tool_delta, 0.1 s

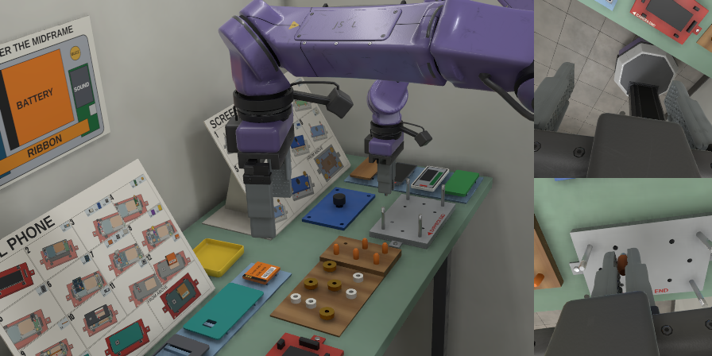R 213 708 1411, -1 100 0, 46 1 89, 11. L -24 409 777, 0 100 0, 21 0 98, 94. Base. Camera 803, -3 43 90, 100 7 0

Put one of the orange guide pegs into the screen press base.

R480558523499500500489 L500500500500500500500
